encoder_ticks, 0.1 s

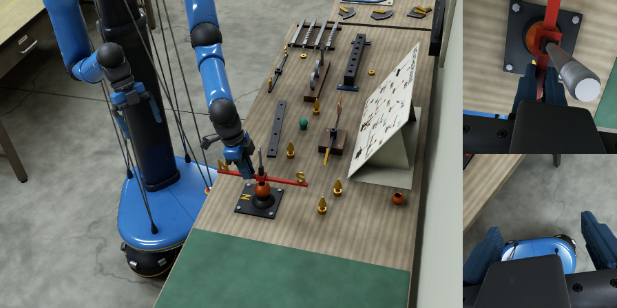R joints -7 -13 139 0 -101 7, 405 -172 244, 42 6 -91, 3 -100 -5, 94. L joints -23 37 50 -13 -81 64, 643 33 116, 19 16 -97, 64 -77 0, 12. Torso joints 747. Base. Camera 1649 -531 1214, -67 34 -66, 53 85 -9
1963,1899,3632,2050,899,2123,94,1788,2471,2618,1899,1128,2774,12,747,0,0,2048

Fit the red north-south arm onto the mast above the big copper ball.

1963,1898,3633,2050,899,2123,94,1788,2477,2569,1896,1171,2785,0,747,0,0,2048
